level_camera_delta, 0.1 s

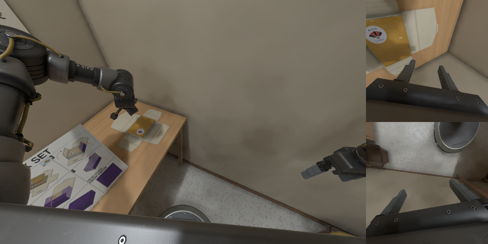R 465 417 128, 0 100 0, -100 0 7, 110. L -312 476 525, -34 74 58, -59 -65 49, 58. Camera 1464, 0 75 66, 100 0 0

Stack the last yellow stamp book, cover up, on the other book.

R500500500500500500500 L456481516506519493500
